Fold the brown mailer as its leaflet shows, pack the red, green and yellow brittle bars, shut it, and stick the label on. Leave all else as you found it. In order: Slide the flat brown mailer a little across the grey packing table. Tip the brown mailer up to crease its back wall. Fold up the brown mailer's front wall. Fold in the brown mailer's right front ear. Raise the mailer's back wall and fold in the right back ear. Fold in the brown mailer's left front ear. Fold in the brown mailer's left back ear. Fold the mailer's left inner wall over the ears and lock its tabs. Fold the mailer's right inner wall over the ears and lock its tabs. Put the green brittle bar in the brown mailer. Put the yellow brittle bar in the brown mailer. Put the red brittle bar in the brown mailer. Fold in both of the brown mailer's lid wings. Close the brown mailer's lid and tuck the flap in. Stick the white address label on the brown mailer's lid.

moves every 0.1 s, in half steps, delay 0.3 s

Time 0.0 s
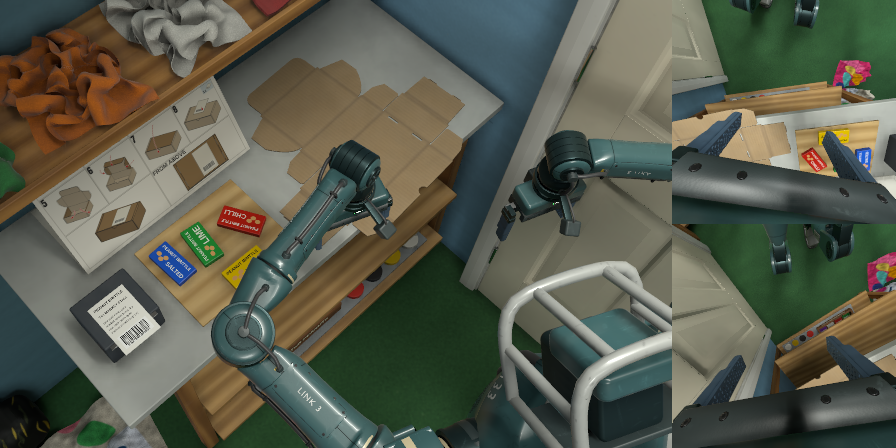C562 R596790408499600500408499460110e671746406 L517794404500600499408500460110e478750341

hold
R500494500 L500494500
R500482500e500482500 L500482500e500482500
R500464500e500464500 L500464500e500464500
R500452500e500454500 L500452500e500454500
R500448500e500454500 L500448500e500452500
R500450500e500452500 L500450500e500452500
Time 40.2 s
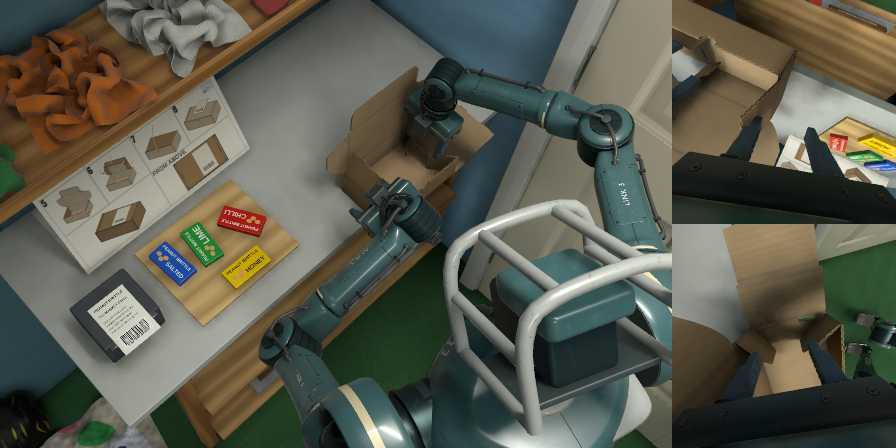C562 R557824472496600504570506429063e619751428 L527812433469574560432526432058e494802353

L499544540
L491546533500500500497
L492538523493500507500
L490526514486500515493
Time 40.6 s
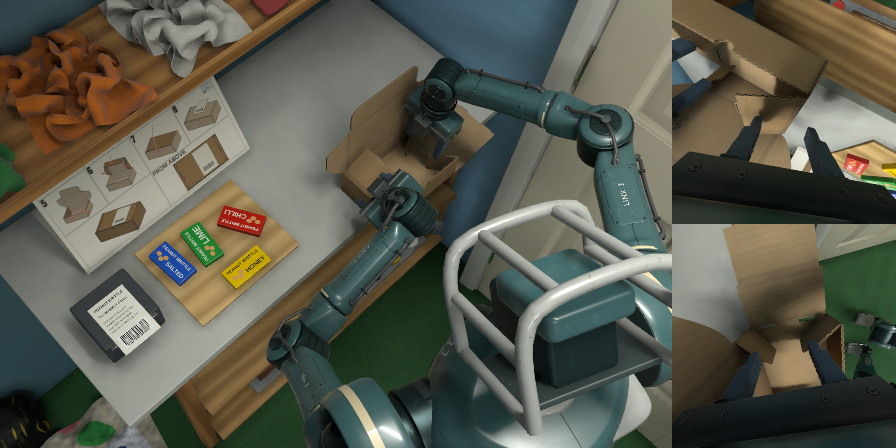C562 R557824472496600504570506429063e619751428 L529818441473572564433534434058e496803353

L491518509483500517500
L490518507481500518492
L489520505481500518500
L487520506479500519497e518476526
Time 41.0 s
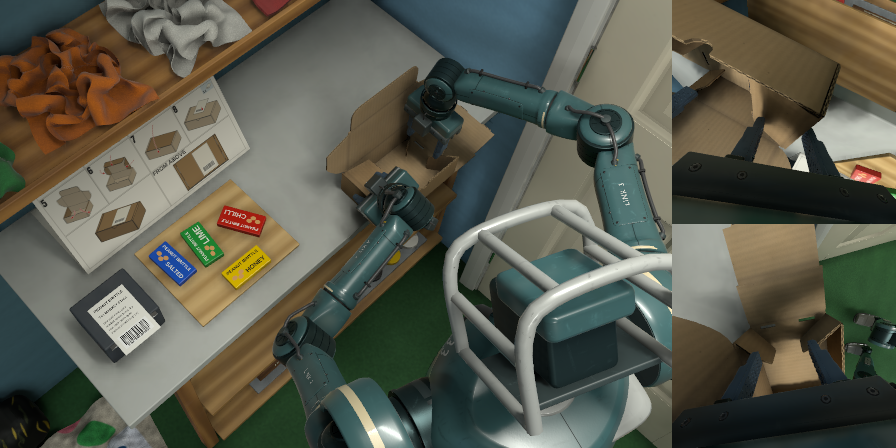C562 R557824472496600504570506429063e619751428 L527826446468574560431526432049e500801356

L487522506474498526500e528468532
L487520506470498531500
L490516503471500528500
L489510498476500522493
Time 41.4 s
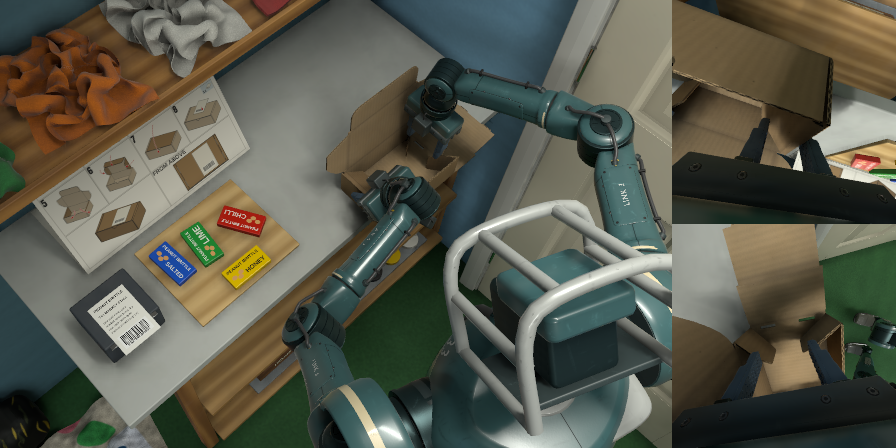C562 R557824472496600504570506429063e619751428 L525829447458576549429506430039e504796362

L489508498486500512500
L490510503496500505490
L486512500
L480514499498498501490
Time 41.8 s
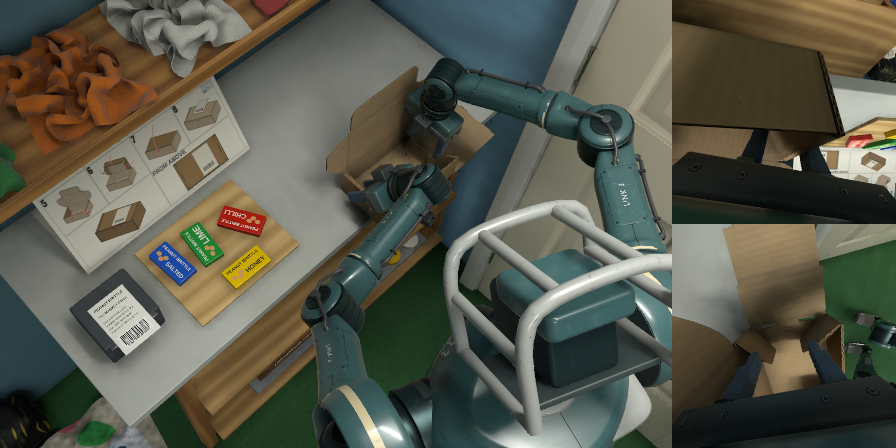C562 R557824472496600504570506429063e619751428 L523832447445575536430482431034e510791366

L480516499497496502490
L479516498498496501490
L482516498505496494490
L486516500511496487490
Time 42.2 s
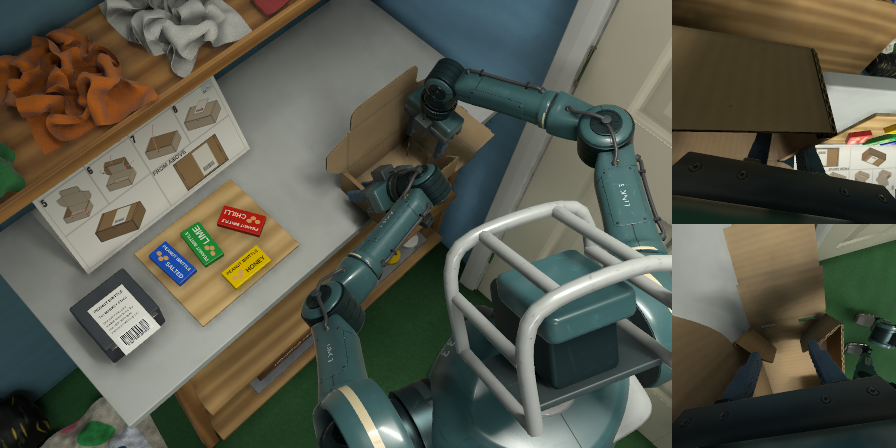C562 R557824472496600504570506429063e619751428 L523832447445575537429481432026e510791366

L488514504516496484490
L491512504516496484492
L492508503510496490500
L492506503503496498500
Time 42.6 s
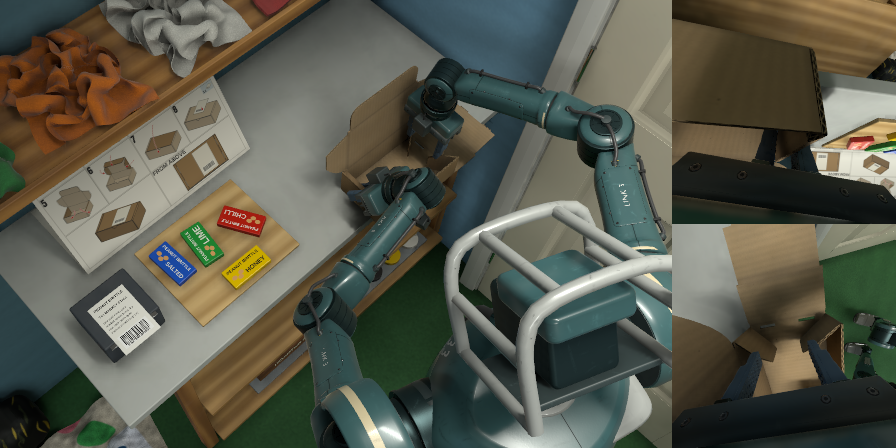C562 R557824472496600504570506429063e619751428 L522832447450576541428491431014e504795363

L491510501
L491514501
L491520501
L491526501
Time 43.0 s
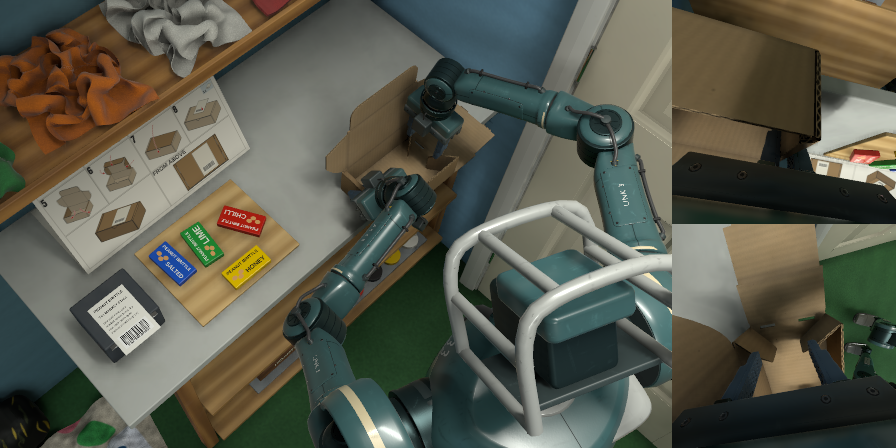C562 R557824472496600504570505429063e619751428 L522832447456577546428500431010e503797361

L493530500
L493532500
L494534499
L494534499
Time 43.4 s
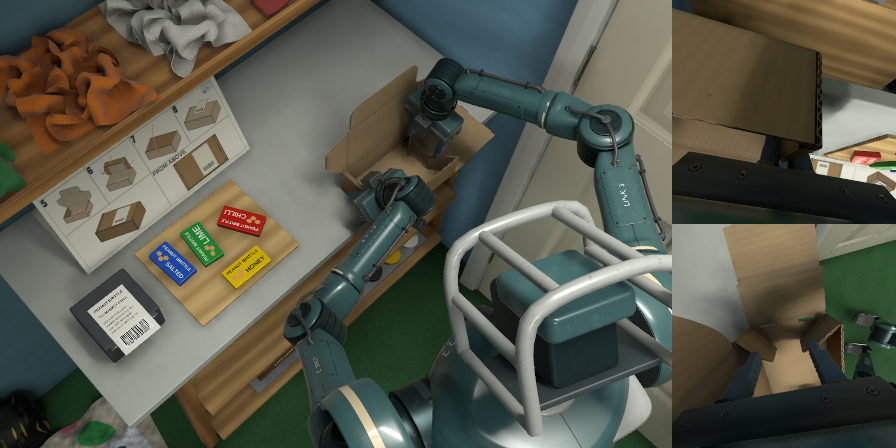C562 R557824472496600504570505429063e619751428 L522834447455576547428501431010e503797360

L493532500
hold
hold
hold
